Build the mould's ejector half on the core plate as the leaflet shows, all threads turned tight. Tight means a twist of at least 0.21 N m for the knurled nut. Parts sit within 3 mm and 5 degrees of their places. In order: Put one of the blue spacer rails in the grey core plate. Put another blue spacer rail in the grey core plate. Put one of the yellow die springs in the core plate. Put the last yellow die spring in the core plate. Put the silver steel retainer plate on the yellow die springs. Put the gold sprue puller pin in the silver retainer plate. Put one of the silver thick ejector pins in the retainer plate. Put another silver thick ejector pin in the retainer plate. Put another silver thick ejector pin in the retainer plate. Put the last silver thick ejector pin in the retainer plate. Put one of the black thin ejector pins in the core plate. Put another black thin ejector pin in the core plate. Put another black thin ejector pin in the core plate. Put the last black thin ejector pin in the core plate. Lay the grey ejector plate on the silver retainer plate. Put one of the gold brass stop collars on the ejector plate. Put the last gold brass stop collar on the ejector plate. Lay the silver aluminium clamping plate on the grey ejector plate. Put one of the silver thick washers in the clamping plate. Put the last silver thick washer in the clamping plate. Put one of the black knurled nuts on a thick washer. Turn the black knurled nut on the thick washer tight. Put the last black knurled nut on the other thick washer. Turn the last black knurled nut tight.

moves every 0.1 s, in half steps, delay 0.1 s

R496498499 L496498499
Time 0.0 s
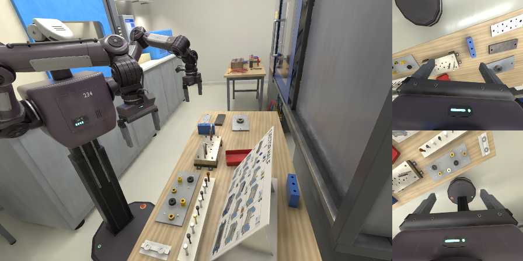C529 R449574388500600500440500420110e377501366 L490583504500600500560500580110e423500537

hold
L497500500
L496504502497498500500
R497500500 L493508502492496501500
L493510502490494503500
L490514503490492503500e504526521
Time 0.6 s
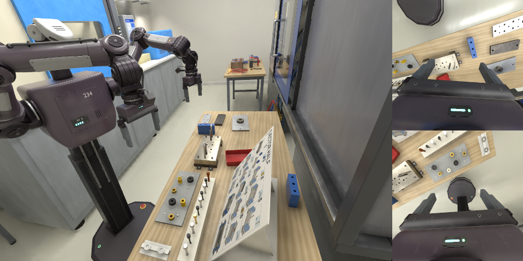C529 R449574388500600500440500420110e377501366 L490584504499600497559503581110e422501539

L490520500488492503500e504534527
L489524494485494503500e504536527
L487528490483492505500e506542528
L487530484482492506500e509548527
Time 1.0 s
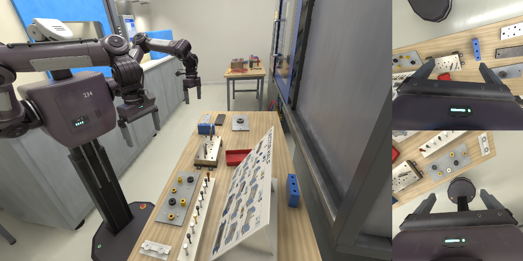C529 R449574388500600500440500420110e377501366 L488589504497599487554512583110e422508545

L486534476479494507500e510552526
L486536469478496508500e514558524
L484538459477496510500e519562521
L481538449478498511500e525568517
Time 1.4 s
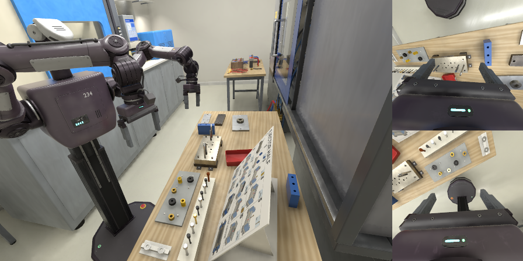C529 R449574388500600500440500420110e377501366 L486597499492596472549528583110e423519551

L482536439478502511500e531568509
L482532429478504511500e534564502
L481526421478508511500e541562494
L477522413481510511500e547564486
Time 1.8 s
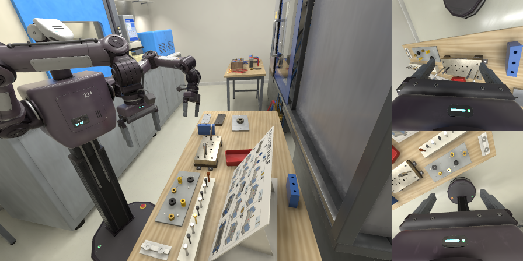C529 R449574388500600500440500420110e377501366 L483605486484588456546546576110e429534554

L477516407485512509500e552560480
L473512405487516507500e555548470
L469506404488516508500e557538464
L469502404494516508500
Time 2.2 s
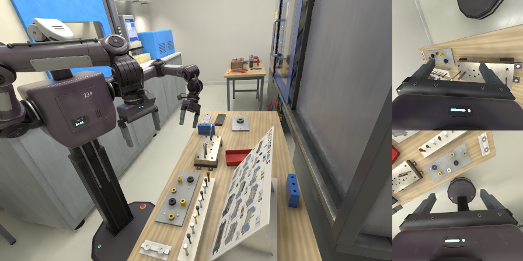C529 R449574388500600500440500420110e377501366 L478610465472581448549559565110e439546549

L467500407499516507500e562522447
L466500411503516505500e562508442
L467496420507516501500e557490438
L469492432512514497500e551478433
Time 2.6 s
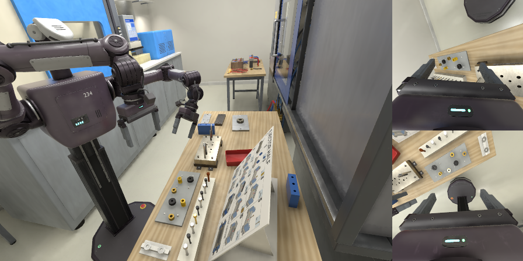C529 R449574388500600500440500420110e377500366 L472610447462578450552563558110e452551538

L474492443515512494500e547470438
L479494453516510490500e537460437
L487492464517510488500e530450440
L496490473518508487500e524448437
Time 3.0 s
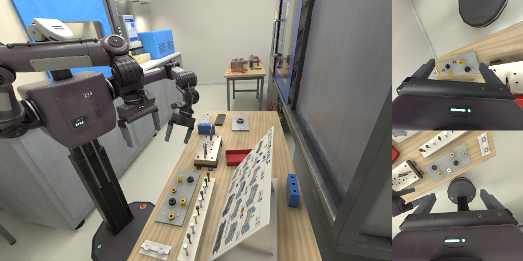C529 R449574388500600500440500420110e377501366 L466609431461584464561553558110e462544525

L502490481521504483500e516442444
L507490491521502481500e508442448
L514486498519500479500e500442454
L519484502518498481500e495442458
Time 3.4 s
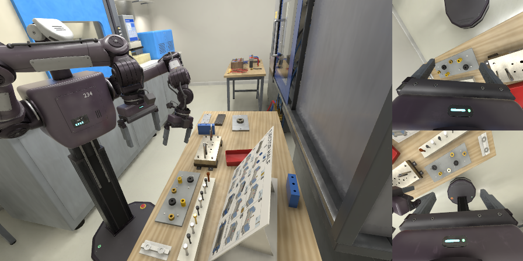C529 R449574388500600500440500420110e377501366 L467608427470593479569536563110e465531513

L523484506516496480500e491444463
L525482510515496481500e488448467
L524482511514496483500e487454472
L523482510511494483500e486460473
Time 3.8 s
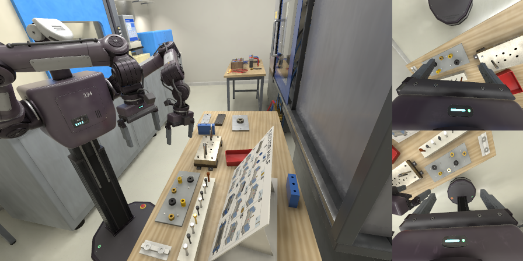C529 R449574388500600500440500420110e377500366 L473604428485598491571517568110e463519505

L521482509510494485500e486466479
L517484511508496486500e488472480
L514486508506496489500e491478485
L508490506503496492500e494486488
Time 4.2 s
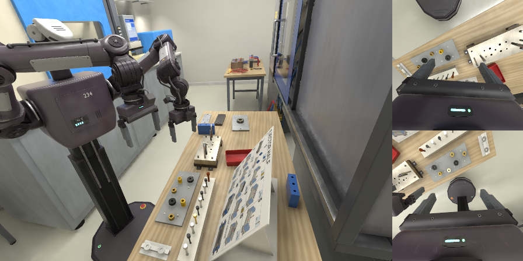C529 R449574388500600500440500420110e377501366 L478601431497600498570504572110e460511502

L503494502
hold
hold
hold
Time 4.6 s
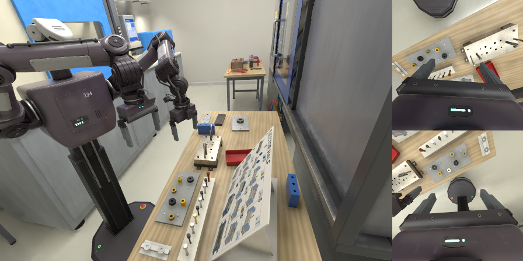C529 R449574388500600500440500420110e377500366 L480600431500600500569500573110e459509501

hold
hold
L493496499
hold
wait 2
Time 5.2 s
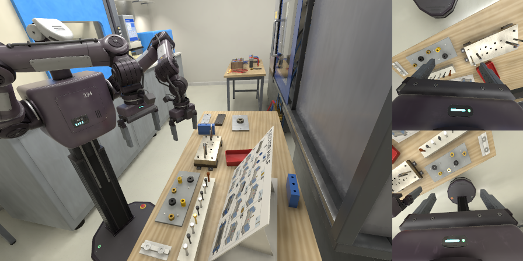C529 R449574388500600500440500420110e377500366 L479599431500600500569500573110e459509501

R496496499 L497494500
R496486499e503490502 L497484500e501486493
R496470499e504472501 L496470499e502470491
R494456501e505460504 L496456499e502458491
R494448501e505458507 L494448501e501456493
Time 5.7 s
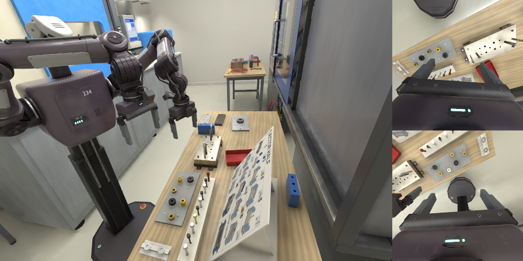C529 R449570388500600500440500420110e377497366 L479596431500600500569500573110e458506501

R497448500e504458508 L496448502e499458494
R497456500e503460505 L497456500e501460493
R497460500e505462504 L498460499e502460491
R497462498e504464501 L497460500e503462492
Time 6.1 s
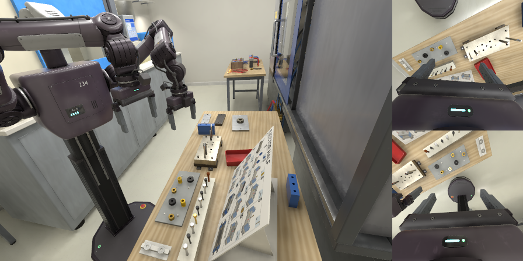C529 R449559388500600500440500420110e376487367 L479585431500600500569500573110e458496501

R497460498e504464501 L497458500e503462492
R496460499e504464501 L496460499e503462492
R494470501e507466498 L496470499e505464491
R494486501e507482498 L496484502e505478491
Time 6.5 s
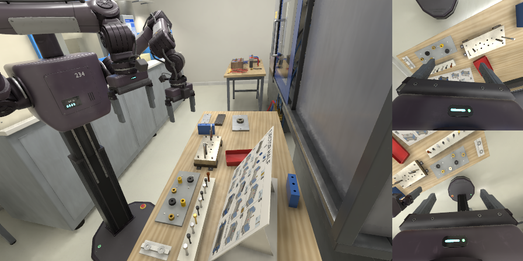C529 R449551388500600500440500420110e377478366 L479576431500600500569500573110e458487501

hold
hold
hold
hold
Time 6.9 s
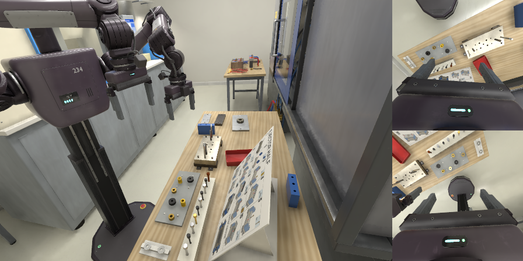C529 R449549388500600500440500420110e377476366 L479575432500600500569500573110e459484501

hold
L496498499 B502500503
B507500509
B513500516
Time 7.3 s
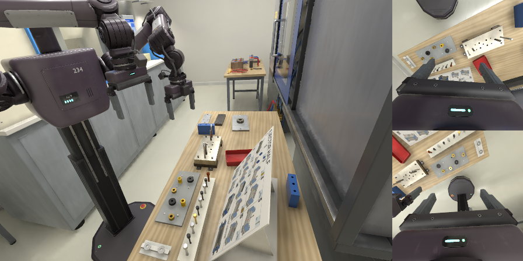C529 R450549389500600500440500420110e377476366 L479574432500600500568500573110e459484501

B518501523
B524501529
B529502536
B533502541
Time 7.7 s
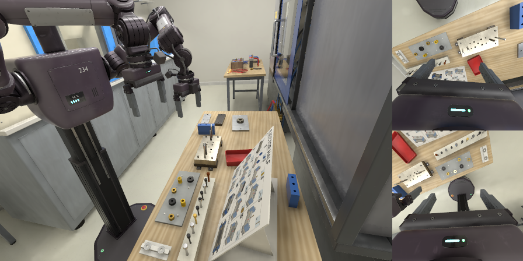C529 R462549391500600500447500415110e390476364 L489574437500600500562500578110e462484504

B536502546
B540502550
B542503554
B544504556
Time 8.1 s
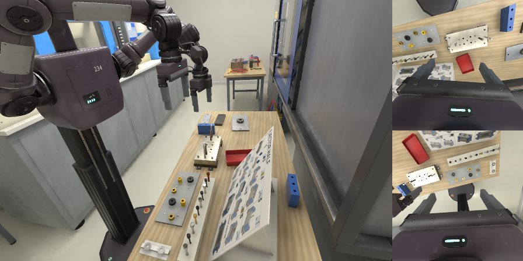C529 R484549400500600500460500408110e415476362 L504574449500600500550500587110e467484511

B546504558
B547503559
R497498500 B547503559
B546503558
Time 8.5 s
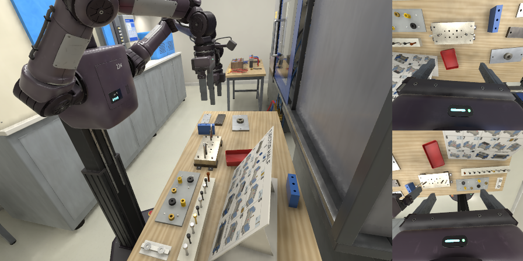C529 R510549415500600500477500403110e448476365 L520575467500600500533500594110e472484521

B544504556
B542503554
B539503550
B536502546
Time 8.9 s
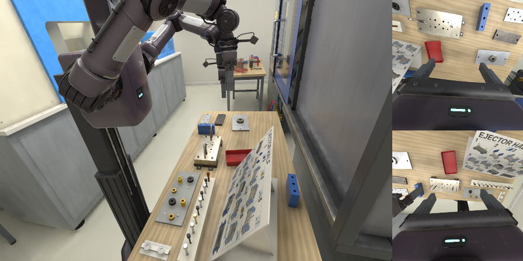C529 R531549433500600500495500400110e479476373 L532574486500600500517500599110e475484531

B533502541
B528501536
B523501530
B518501523
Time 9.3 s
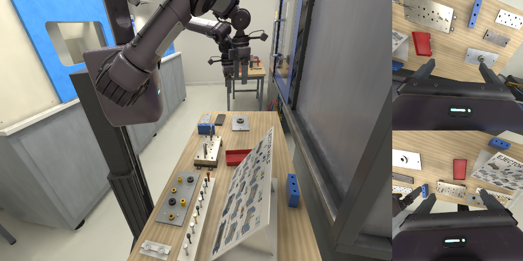C529 R544549448500600500507500400110e501475383 L538575501500600500504500600110e476484539

B513501516
B507500509
hold
hold
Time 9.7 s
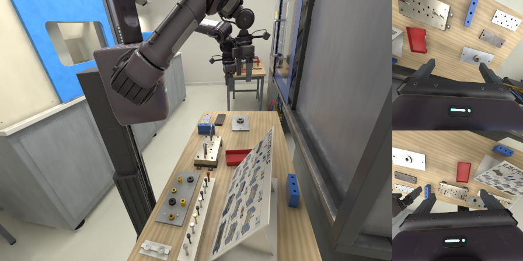C529 R548549454500600500511500401110e510475388 L540574506500600499500501600110e476484543

hold
hold
hold
hold
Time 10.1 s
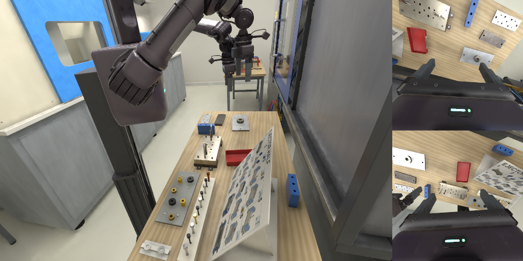C529 R547549453500600500511500401110e510476388 L539574505500600500500500600110e477484542

hold
hold
hold
hold
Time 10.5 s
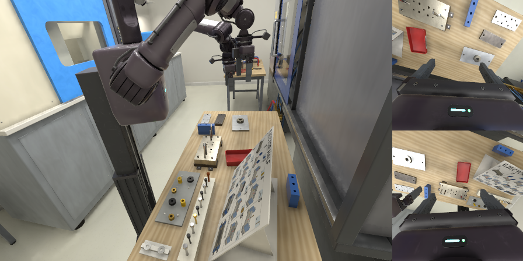C529 R547549454500600500511500401110e510476388 L540574506500600500500500600110e477484542

R495498496
R494498495
hold
R498498496
